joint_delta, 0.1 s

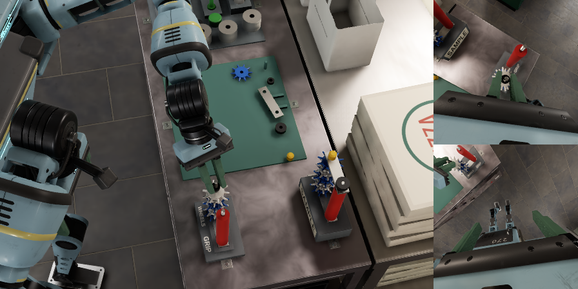R joints 140 33 -71 104 128 -115 84, 336 -145 403, 0 0 -100, 0 -100 0, 110. L joints 126 33 -108 106 -92 49 28, 533 55 152, 36 -40 -85, -74 -67 0, 18. Torso joints 467. Base. Camera 659 -548 1334, -10 51 -86, 98 21 0

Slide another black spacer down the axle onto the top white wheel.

R501500500500501500501500 L495499488503486487508482 B500500500
